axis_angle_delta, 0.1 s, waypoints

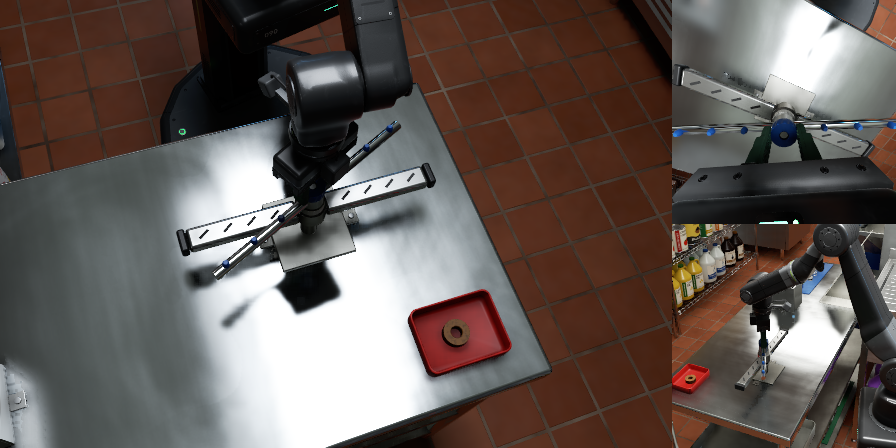R 531 -207 145, 0 0 -100, -27 96 0, 34. Camera 894 -469 985, -32 28 -90, 52 85 8

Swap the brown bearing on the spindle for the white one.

position: 0.1 0.1 0.1; rotation: 0.00 0.00 -1.00 39.3; gripper: 2.5
